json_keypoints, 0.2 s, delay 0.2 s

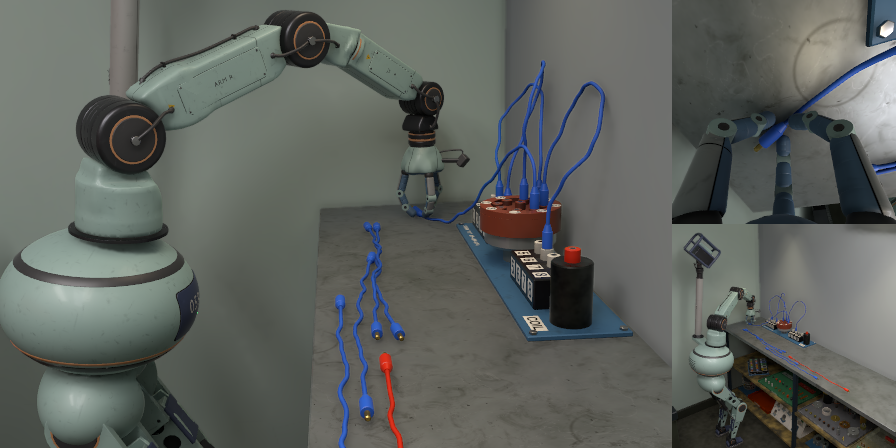R 522 386 17, 0 2 -100, -71 -70 -1, 23, tips 0 -20 146, 13 7 144, -20 11 147. Base. Camera 331 -1282 432, 0 97 -25, 100 -1 -5
{"arm": {"points": [521.9, 383.9, 136.8, 537.2, 400.7, 17.0, 506.5, 370.7, 16.6], "thumb": [0.0, -20.3, 146.3], "index": [13.1, 7.3, 143.8], "middle": [-20.4, 10.9, 146.9]}, "base": [0.0, 0.0, 0.000]}

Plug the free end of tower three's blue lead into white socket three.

{"arm": {"points": [522.4, 382.5, 137.7, 541.7, 403.6, 17.9, 502.2, 364.9, 17.5], "thumb": [0.0, -20.6, 146.3], "index": [29.8, 18.3, 149.2], "middle": [-18.4, 10.9, 146.9]}, "base": [0.0, -0.1, 0.000]}
